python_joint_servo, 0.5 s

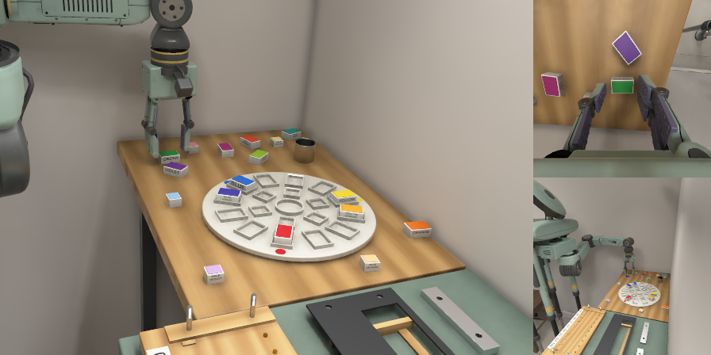R joints -106 103 84 113 75 90 77, 526 328 36, 0 0 -100, -100 -9 0, 48. Torso joints 565. Camera 291 -616 438, 38 82 -43, 92 -38 8
arm.servo_j([-1.847, 1.805, 1.459, 1.978, 1.314, 1.575, 1.339])
arm.gripper.move(0.048)
torso.move(0.565)

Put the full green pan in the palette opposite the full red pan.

arm.servo_j([-1.849, 1.793, 1.478, 1.988, 1.332, 1.561, 1.335])
arm.gripper.move(0.032)
